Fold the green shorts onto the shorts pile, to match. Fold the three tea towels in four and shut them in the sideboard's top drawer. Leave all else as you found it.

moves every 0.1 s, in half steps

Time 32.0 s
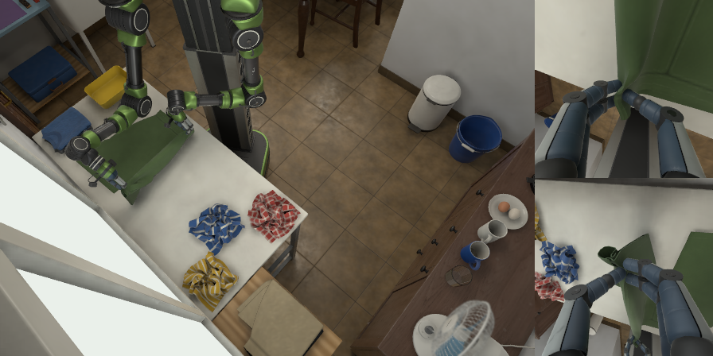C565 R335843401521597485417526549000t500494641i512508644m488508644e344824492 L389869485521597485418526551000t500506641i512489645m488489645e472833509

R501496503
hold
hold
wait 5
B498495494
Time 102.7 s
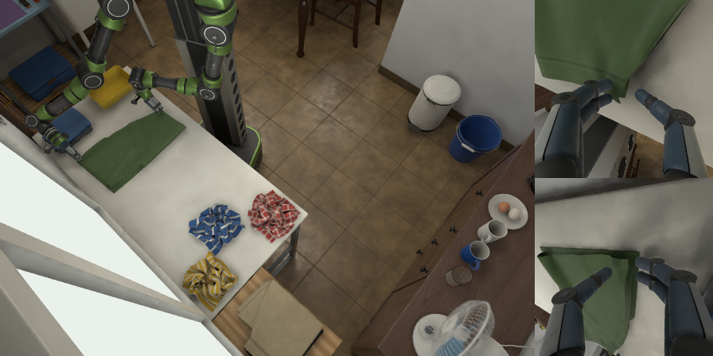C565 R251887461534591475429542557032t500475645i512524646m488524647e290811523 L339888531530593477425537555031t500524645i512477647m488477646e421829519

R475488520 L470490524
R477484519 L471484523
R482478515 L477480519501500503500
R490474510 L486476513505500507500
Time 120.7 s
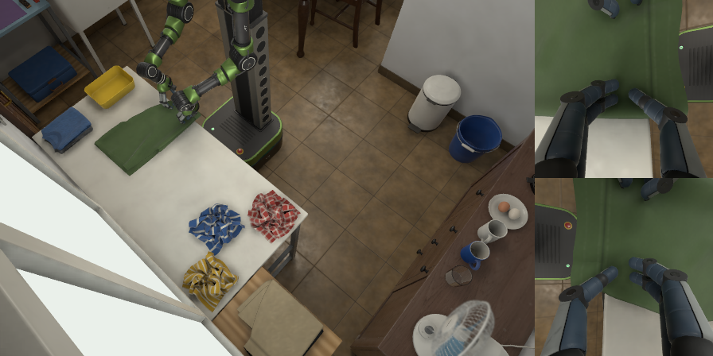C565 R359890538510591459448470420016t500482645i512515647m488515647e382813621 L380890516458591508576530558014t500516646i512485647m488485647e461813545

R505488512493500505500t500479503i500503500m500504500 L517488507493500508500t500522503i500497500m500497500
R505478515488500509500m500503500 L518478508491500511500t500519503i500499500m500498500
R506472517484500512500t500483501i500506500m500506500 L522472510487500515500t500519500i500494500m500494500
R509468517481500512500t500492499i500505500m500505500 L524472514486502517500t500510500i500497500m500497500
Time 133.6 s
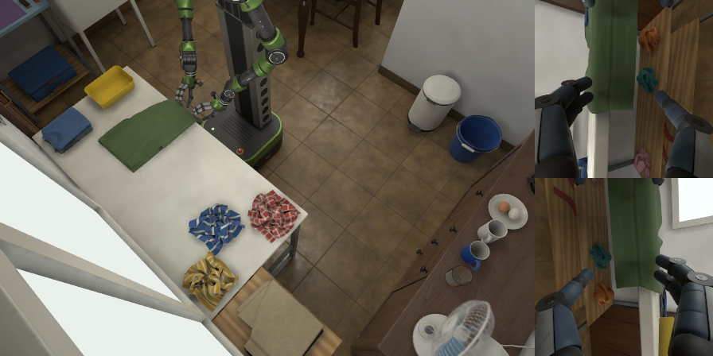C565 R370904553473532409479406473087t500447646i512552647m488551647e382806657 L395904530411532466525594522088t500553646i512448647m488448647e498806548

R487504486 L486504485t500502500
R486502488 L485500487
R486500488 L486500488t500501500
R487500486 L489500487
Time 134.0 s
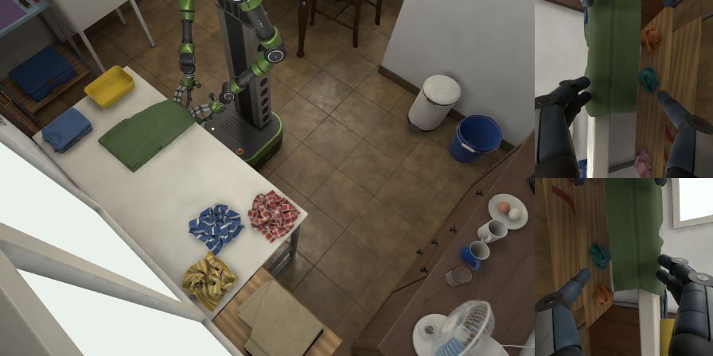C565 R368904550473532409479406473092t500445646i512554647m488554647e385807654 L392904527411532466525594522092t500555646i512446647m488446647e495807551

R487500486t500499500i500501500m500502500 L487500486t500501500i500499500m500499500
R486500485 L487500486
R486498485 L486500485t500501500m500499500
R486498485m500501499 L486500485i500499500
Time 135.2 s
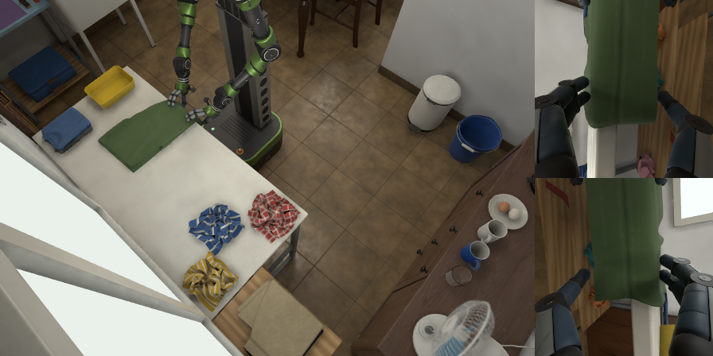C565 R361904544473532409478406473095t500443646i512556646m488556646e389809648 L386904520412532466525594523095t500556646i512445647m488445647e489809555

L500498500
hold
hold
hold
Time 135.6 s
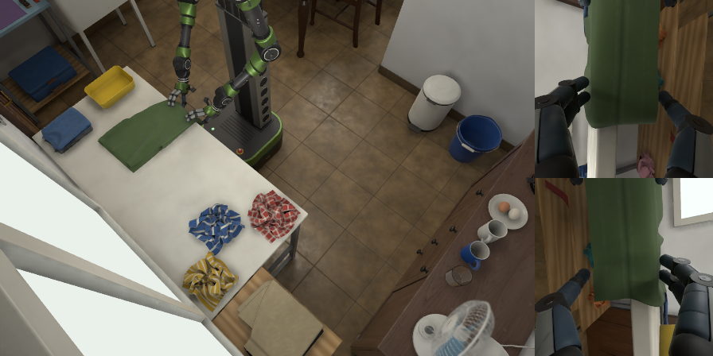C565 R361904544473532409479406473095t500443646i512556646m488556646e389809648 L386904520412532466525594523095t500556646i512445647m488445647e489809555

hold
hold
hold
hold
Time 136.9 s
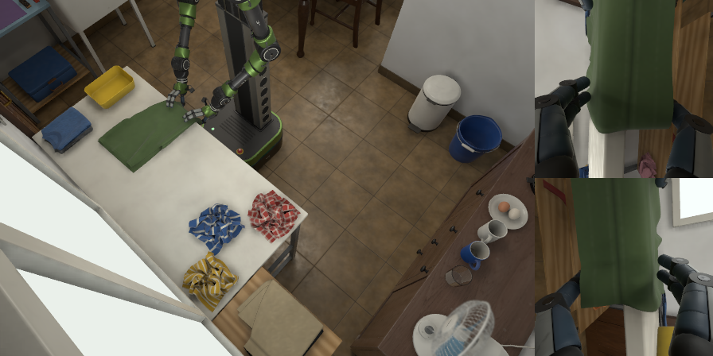C565 R360902541473532409479406473093t500444645i512554647m488554646e389809647 L384902519411532466525594523091t500554646i512446647m488446647e488809555

R499488497t500505500i500497500m500495500 L498488499t500496500i500503500
R500488500t500503500m500496500 L500488500t500490500i500508500m500507500
R502486501500500500500t500506500i500496500m500495500 L502486501t500481499i500515500m500514500
R502486504t500513500i500489500m500489500 L503486502t500498500i500502500m500502500
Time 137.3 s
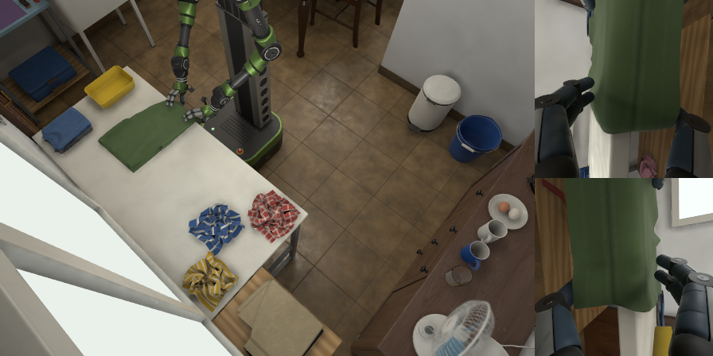C565 R360900541472532410479406473085t500448645i512551647m488550646e389808649 L384900519411532467525594523073t500544646i512454647m488453647e489808556

R502486504t500502500i500499500m500498500 L503486502i500498500m500500499
R502488504t500509500i500493500m500492500 L502486504t500507500i500497500m500499500
R503488502t500499500i500499500m500500501 L502488504
R505492503t500501500i500497500m500499500 L502490504t500498500i500503500m500503500
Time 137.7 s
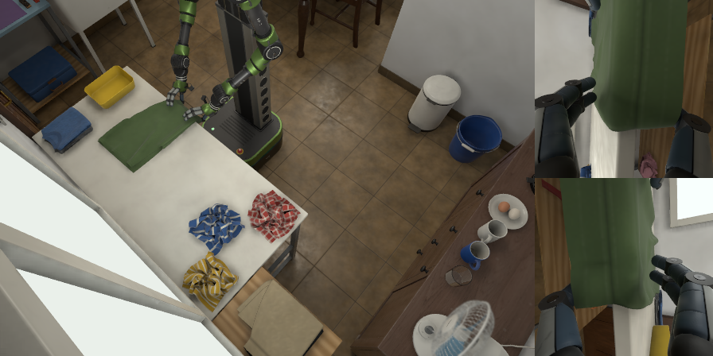C565 R360898542472532409479406473070t500457646i512545647m488543646e390808650 L384898519411532467525594523076t500547646i512454647m488454647e491808556

R506494506 L506496506t500495500m500503500
R505496507i500499500 L506496506t500497500i500503500
R507496508t500504500i500497500m500497500 L509498508t500496500i500503500m500504500
R508498509t500502500 L509498508t500491499i500508499m500508499
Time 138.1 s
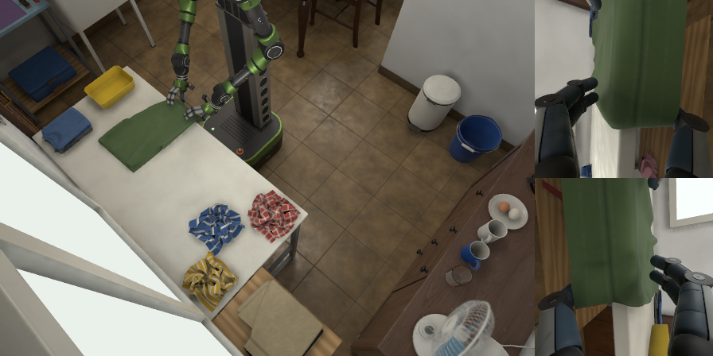C565 R361897543472532410479406473071t500456646i512544647m488544646e390807652 L385897520411532467525594523070t500544646i512457647m488457647e492807556

R510498510t500505500i500496500m500496500 L510498510t500497500i500502500m500502500
R510498510t500502500 L510498510t500493500i500506500m500505500
R510498510t500505500i500496500m500496500 L510498510t500502500i500499500m500499500
R508498509t500503500 L510498510t500499500i500501500m500501500
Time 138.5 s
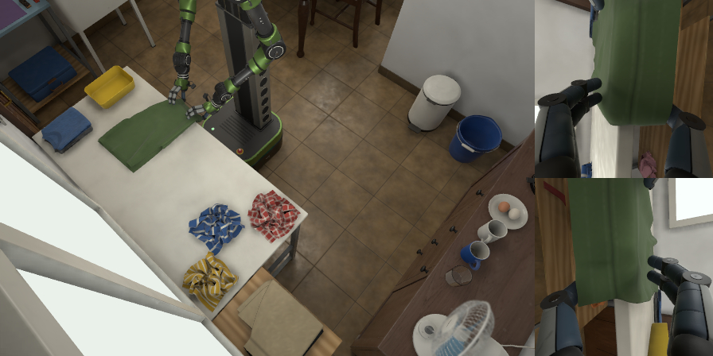C565 R363897544472532409479406473063t500459646i512540647m488540646e389807654 L387897522411532467525594523059t500538645i512462647m488462646e494807556

R508498509t500504500i500497500m500497500 L508498509t500501500i500501500
R508498509t500510498i500492499m500492499 L508498509t500497500i500503500m500503500
R510498510t500503500i500498500m500498500 L508498509t500495500i500504500m500504500
R508498509t500508498i500493499m500493499 L508496509t500497500m500503500
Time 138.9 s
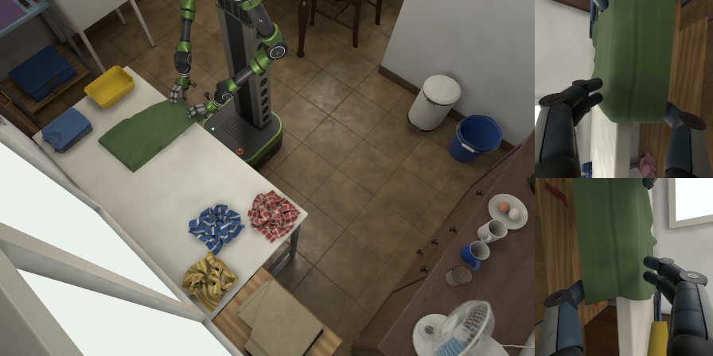C565 R364897546472532410479406473050t500467645i512534646m488534646e388806656 L388897523411532467525594523056t500537645i512464647m488464646e496806555

R508496509t500499501i500499501m500499501 L508496509t500495500i500504500m500504500
R508496509t500501500i500497500m500497500 L508496509t500489498i500509499m500509499
R508496509t500503500i500498500m500498500 L509498508t500498500i500501500m500501500
R508498509t500503500i500497500m500497500 L509498508t500492498i500507499m500507499
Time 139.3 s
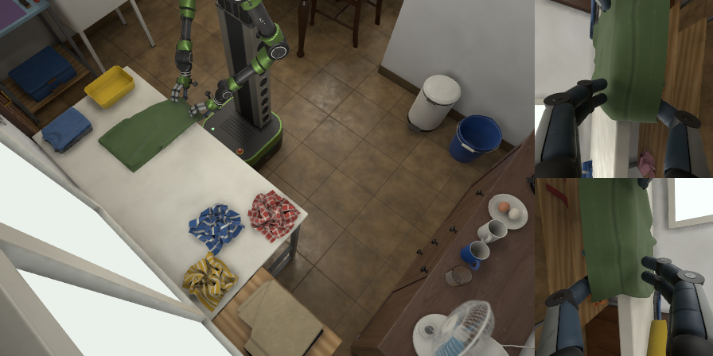C565 R365896547472532409479406473047t500468645i512532647m488531646e387805657 L389896525411532466525594523043t500529645i512470646m488470646e498805554

R508496509t500504500i500496500m500497500 L508496509t500499501i500502501m500502501
R508496509t500512497i500490498m500490498 L508494509t500496500i500504500m500503500
R508494509t500504500i500495500m500496500 L508494509t500488497i500509498m500509498
R509494508t500503501i500496501m500496501 L508494509t500496500i500505500m500505500
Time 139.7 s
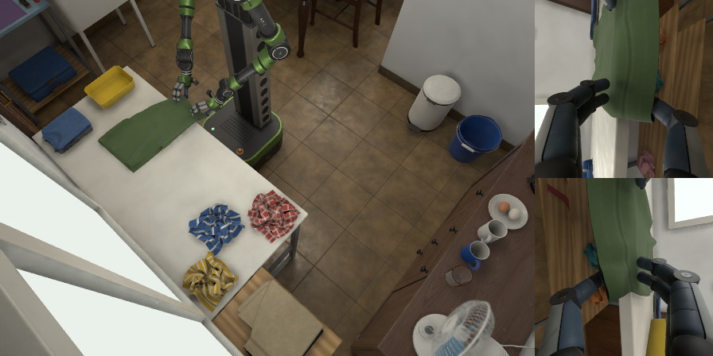C565 R367896549472532410479406473031t500476644i512524646m488525645e386805659 L391895526411532466525594523034t500525644i512474646m488474646e500805553

R509494508t500501502i500497501m500498501 L508494509t500497501i500504501
R507496508t500503501i500496501m500496501 L509496508t500499502i500502501m500502501
R507498508t500505500i500495500m500495500 L508498507i500504500m500504500
R507500508t500505500i500494500m500492500 L508500507t500496500i500505500m500508500
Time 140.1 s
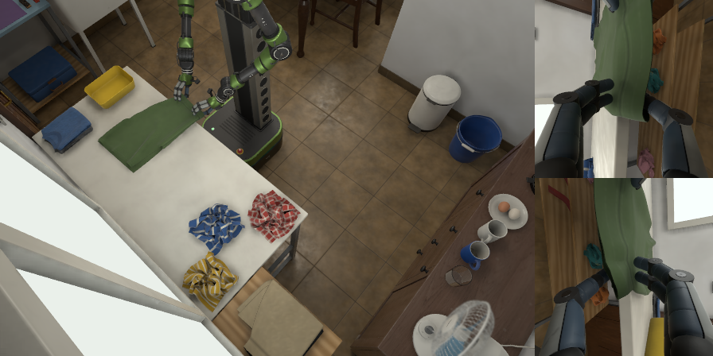C565 R368895550472532410479406473027t500478646i512521647m488522647e384804661 L392895528411532467525594523025t500521645i512479647m488478646e502804552

R506500506t500505500i500494500m500495500 L506500506t500495500i500505500m500509500
R506502506t500505500i500494500m500495500 L506502506t500495500i500505500m500504500
R504502505t500505500i500494500m500495500 L506502506t500495500i500505500m500504500
R504504505t500506500i500494500m500494500 L504504505t500495500i500505500m500504500
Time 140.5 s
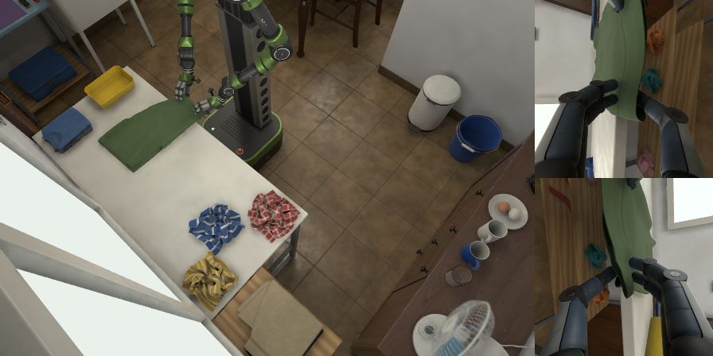C565 R369895551472532409479406473015t500483646i512515647m488516647e383804662 L393895528411532466525594523014t500516645i512485647m488485646e503804551

R504502505t500506500i500494500m500494500 Lt500495500i500505500
R502502504t500506499i500493499m500493499 L502502501t500495500i500505500m500505500
Rt500507499i500492499m500493499 Lt500495500i500505500m500505500
Rt500507499i500492499m500493499 Lt500495500i500505500m500505500
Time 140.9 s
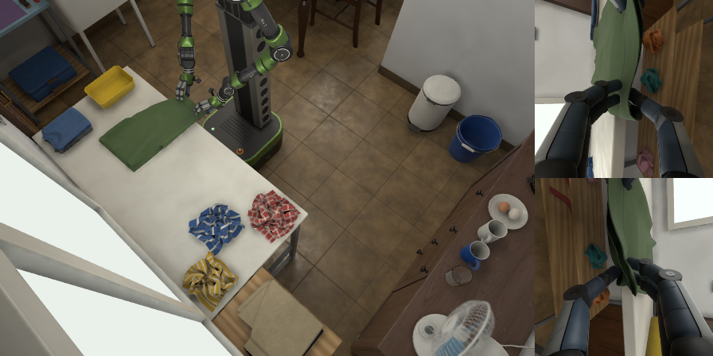C565 R369896552472532409479406473008t500487646i512511648m488512647e382804662 L394895529411532466525594523005t500511646i512490647m488489647e503804550

Rt500502499i500492499m500493499 Lt500494500i500506500m500506500
Ri500497498m500492499 Lt500493499i500506499m500507499
Rm500491499 Lt500498499i500508499m500508499
Rm500491498 Li500509498m500509498
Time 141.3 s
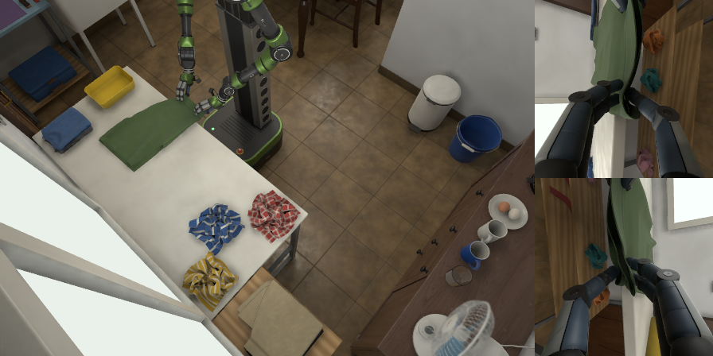C565 R369896552472532409479406473007t500485647i512510648m488508649e382804662 L394895529411532466525594523002t500510647i512491648m488491648e503804550

Rt500509496i500491497m500492496 Lt500490496i500507497m500508497
Rt500519491i500483493m500485492 Lt500479490i500514493m500514493
Rt500527485i500477489m500479488 Lt500470483i500520488m500521488
Rt500528485i500478489m500478488 Lt500469482i500523487m500523487
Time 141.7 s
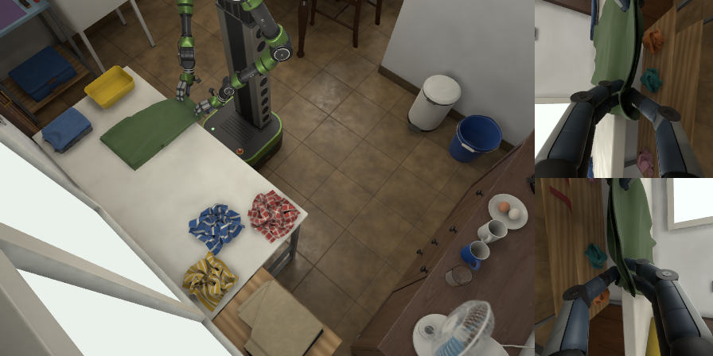C565 R369896552472532409479406473001t500487645i512506646m488506647e382804662 L394895529411532467525594523000t500510647i512493648m488493648e503804550

hold
Rm500479489
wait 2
R499490502501498498500 L500490500501502498500
R498480499504498498500 L498480499500504496500
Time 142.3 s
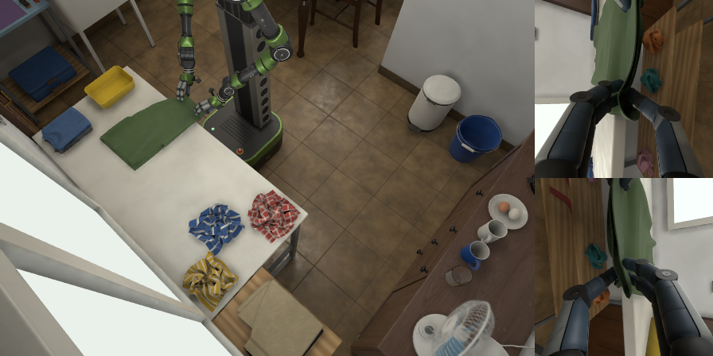C565 R369895552473532409479406473001t500488645i512506646m488505647e383803662 L394895529411532467525594523000t500510646i512493648m488493648e503803550

R497466498506496497500 L497466498501504494500
R496454495507494495500 L496456495502506492500
R492444493507492495500 L494446494505506491500
R492438491508492493500 L491438492506508490500
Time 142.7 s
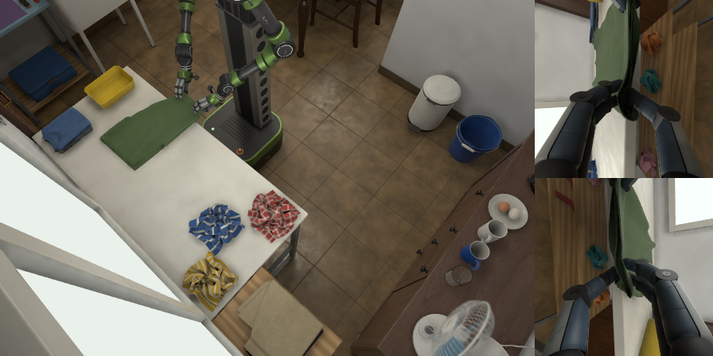C565 R368889551476537410478408468001t500488645i512506646m488505647e388802665 L393889528412536470530592524000t500510646i512493647m488493648e505802554

R488434489507494495500 L487434490505506491500
R487434486507496495500 L485434487507504492500
R482434483507498495500 L482434483506502494500
R480434479507500495500 L480436479506500494500
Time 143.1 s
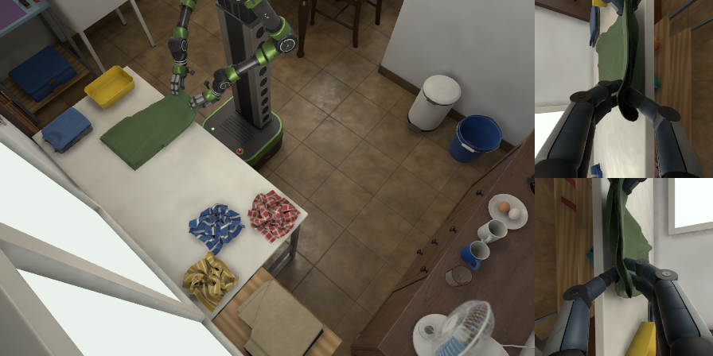C565 R367878549480541411476410463001t500488645i512506646m488505647e394800666 L391878526413542474535590526000t500510646i512493647m488493648e506801560

R477436475507500495500 L477436475504500493500
R475438474507500495500 L475438474505500491500
R474440473507500495500 L475440472505500491500
R474442473507500495500 L475444472507500492500i500522488
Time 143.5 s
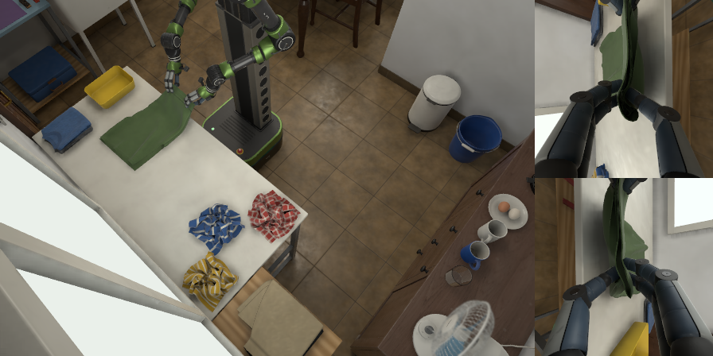C565 R363868545481546413473413459001t500488645i512506646m488505647e397801663 L387868522415547475539587529000t500510646i512493647m488493648e503802563

R473446471507500495500 L473446471507500492500
R471448470509500496500 L471448470507500492500
R470448469510500494500m500480489 L471448467505500491500
R468450468510500494500 L469450466505500491500
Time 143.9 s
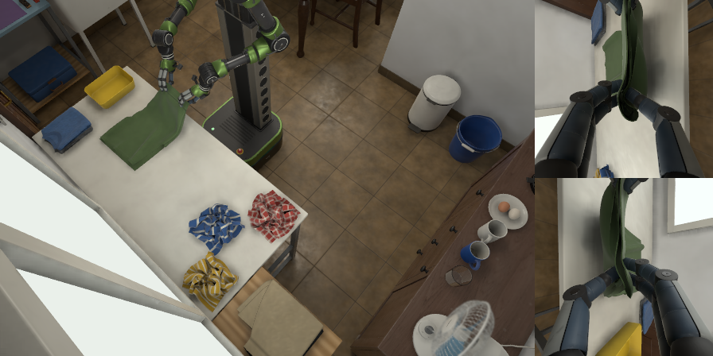C565 R358859540482551416471416455001t500488645i512506646m488505647e398804657 L382859517417551477543584532000t500510646i512493647m488493648e497804564

R467450465508500493500 L467452465505500491500
R465452464507500495500 L464452463507500492500
R465456464507500495500 L464456463507500492500
R467462465507500495500 L467460465506500494500
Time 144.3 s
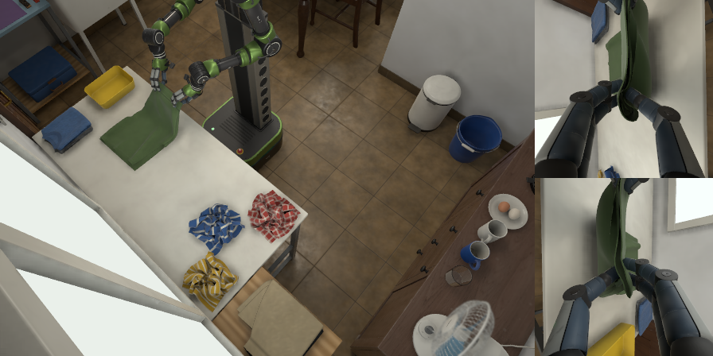C565 R352851534484555418468419451001t500488645i512506646m488505647e395808647 L377851511420556479547581535000t500510646i512493647m488493648e487808561

R473470471507500495500 L475470472503500495500
R480476479 L480478479503500495500
R488486489 L489486487
hold
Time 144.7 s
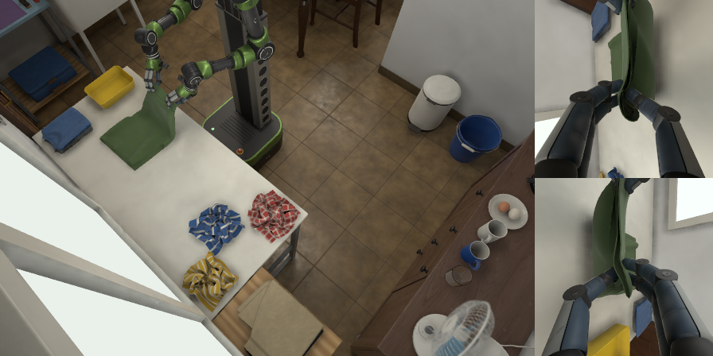C565 R348847530486558420466421448000t500488645i512506646m488505647e392810640 L373847507422559480550579537000t500510646i512493647m488493648e480810557

hold
hold
hold
hold
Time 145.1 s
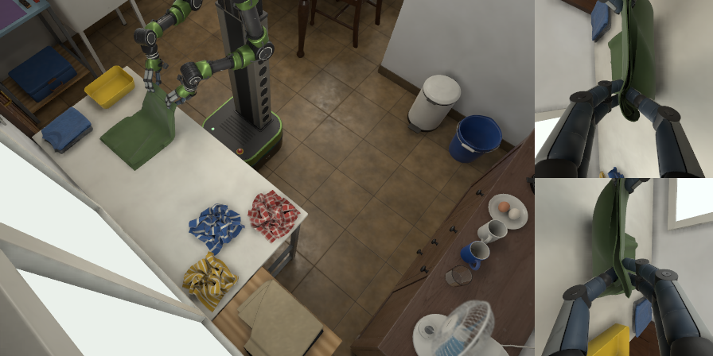C565 R348847529486558420466421448000t500488645i512506646m488505647e392810640 L373847507422559480550578537000t500510646i512493647m488493647e480810557

hold
B507500500
B518500500
L498500499 B531500500
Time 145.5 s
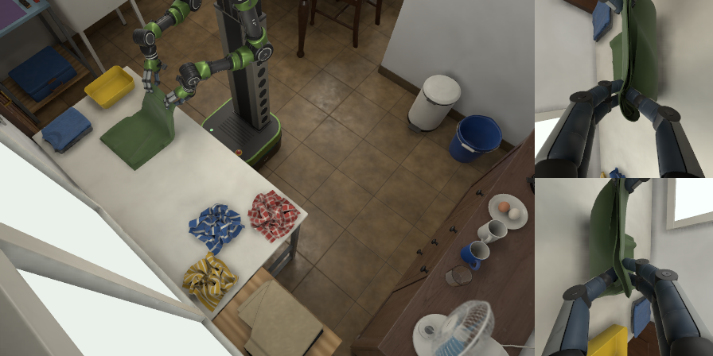C565 R346846527485558420467421449000t500488645i512506646m488505647e390810637 L370846504421559480550579536000t500510646i512493647m488493647e478810555

B541500500
B549500500
B554500501
B556500501
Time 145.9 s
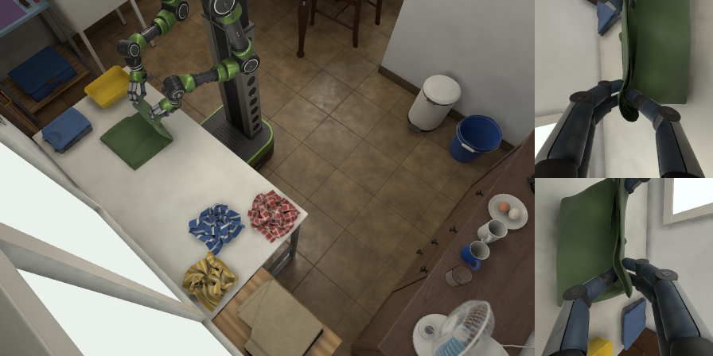C565 R330847510486558420466421448000t500488645i512506646m488505647e376810623 L354847487422559480550578537000t500510646i512493647m488493647e464810540

B554500500
B549500500
R504496505 B542500500
B532500500
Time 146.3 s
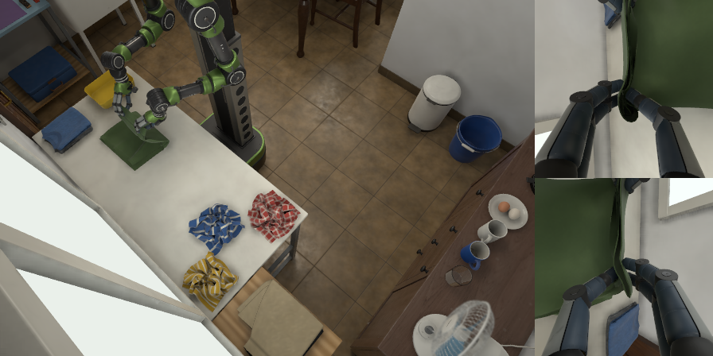C565 R316847495486559420466421448000t500488645i512506646m488505647e361810607 L340847472422559480550578537000t500510646i512493647m488493647e449810524

B519500500
B507500500
hold
hold
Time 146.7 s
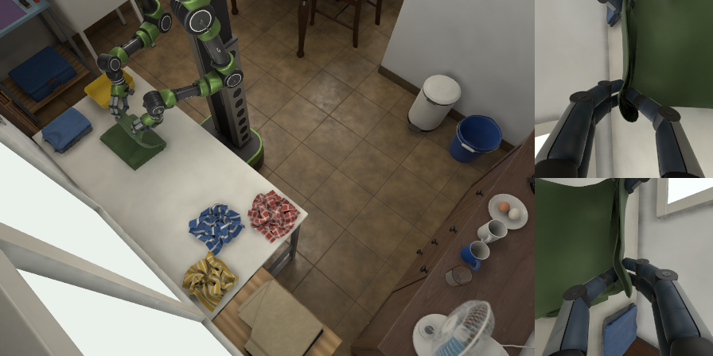C565 R315847493486558420466421448000t500488645i512506646m488505647e358810604 L339847470422559480550578537000t500510646i512493647m488493647e446810521

hold
hold
hold
hold
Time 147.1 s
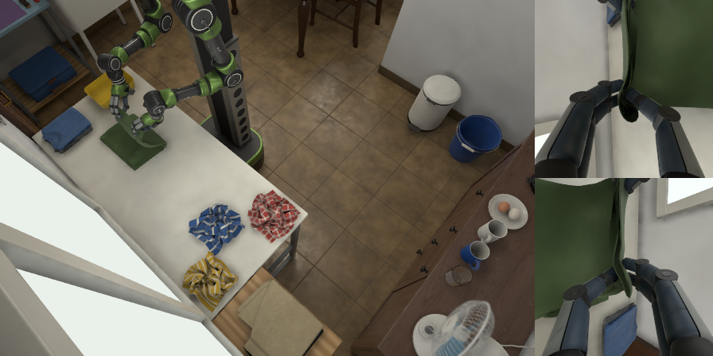C565 R314847493486558420466421448000t500488645i512506646m488505647e358810603 L338847470422559480550578537000t500510646i512493647m488493647e446810520

hold
hold
hold
hold
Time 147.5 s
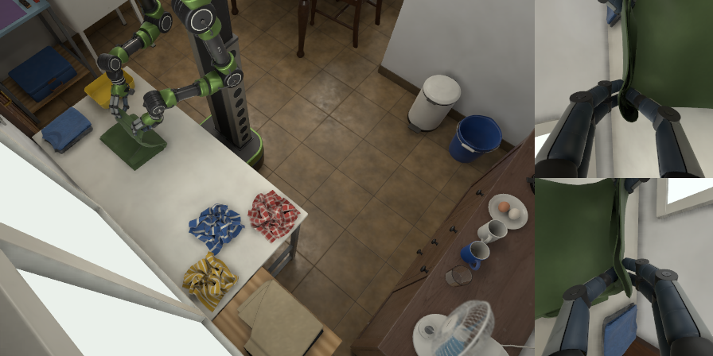C565 R314847493486558420466421448000t500488645i512506646m488505647e358810603 L339847470422559480550578537000t500510646i512493647m488493647e446810520

hold
R494504494503500499500 L494504494502500497500
R490508490506500497500 L490508490503500495500
R483514481511500493500 L483512481508500491500
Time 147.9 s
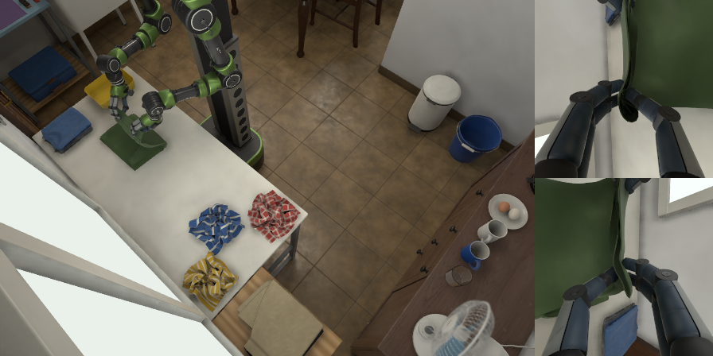C565 R313848492486560421466423447000t500488645i512506646m488505647e357811602 L338848469423561481551577538000t500510646i512493647m488493647e444811520

R477518475515500490500 L480518475510500487500
R474524469518500489500 L472524468512500484500
R469528466519500488500 L469530466513500482500
R469532466521500487500 L469532466514498480500
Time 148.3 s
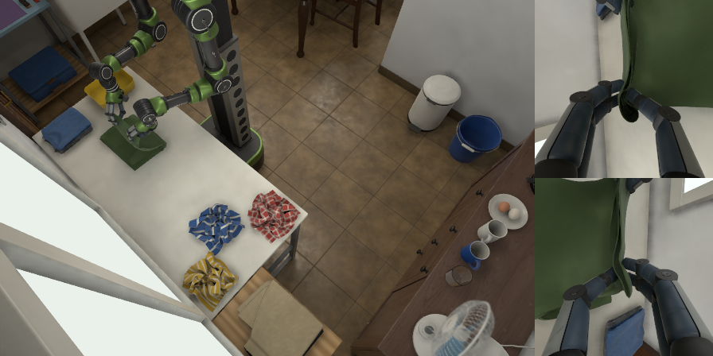C565 R309852487490568428461431440000t500488645i512506646m488505647e352812592 L333852464429569485558569543000t500510646i512493647m488494647e435812514

R471534467521500487500 L471534467514498480500
R472536468521500487500 L472536468514500480500
R473536471519500488500 L473538471513500482500
R475538472518500489500 L475540472513500482500
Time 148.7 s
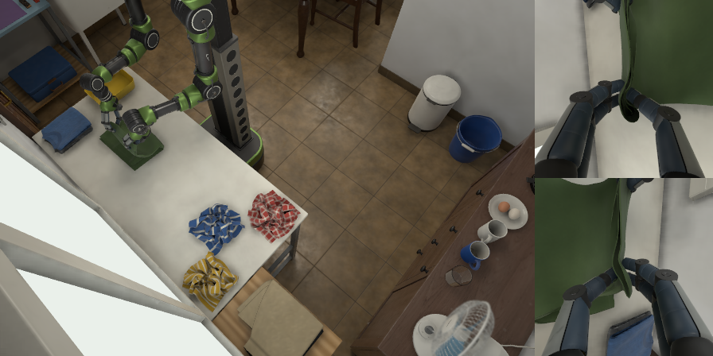C565 R304859481496577436456441432000t500488645i512506646m488505646e344813579 L328859458437577491565559548000t500510646i512493647m488494647e423813506

R474542473518500489500 L475542472512500484500
R475544474518500489500 L475544474512500484500
R475546474518502489500 L475544474512500484500
R476546477518500489500 L477546475513500482500
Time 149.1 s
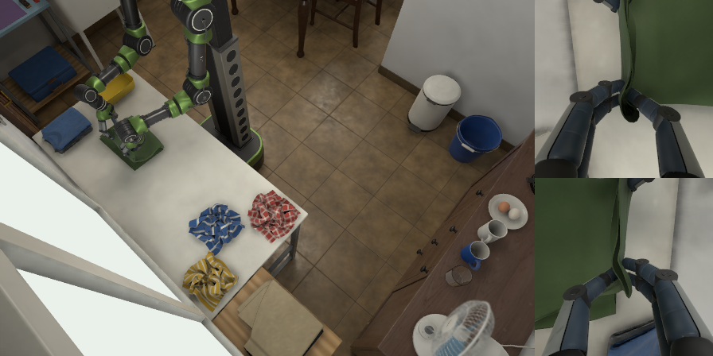C565 R300867476501583444452451427000t500488645i512506646m488505646e338811569 L324867454444583497570549552000t500510646i512493647m488494647e414811499

R478546478518500489500 L479546476513500482500
R480548479518500489500 L480548479512500484500
R481548480518500489500 L481548480512500484500
R484546484515500490500 L484546484511500485500
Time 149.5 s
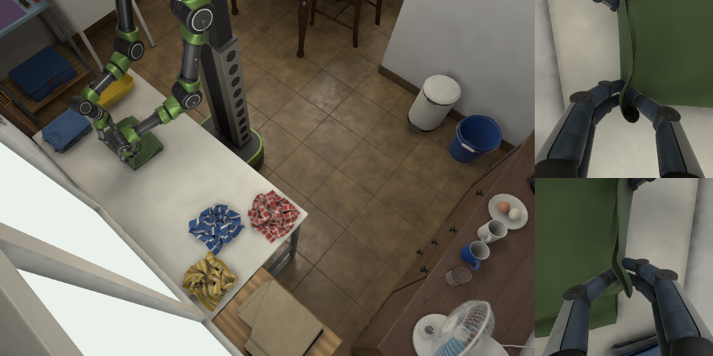C565 R296876473507588453450462422000t500488645i512506646m488505646e331808559 L320876450453588503574538555000t500510646i512494647m488494647e404808491

R486542488515500490500 L487542486511500485500
R490536490511500493500 L490536490509500489500
R492526493510500494500 L493526492505500491500
R497516498 L498516496503500495500
